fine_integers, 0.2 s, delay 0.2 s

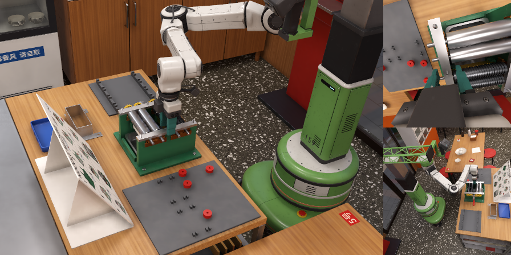R 789 86 967, 0 0 -100, -1 -100 0, 42. Base. Camera 1356 1221 1953, -40 -68 -61, -89 46 6
78855,8579,96660,-31389,100,35,4210,0,0,0

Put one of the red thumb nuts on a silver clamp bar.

78835,9875,99451,-31381,-578,34,4210,13,19,3
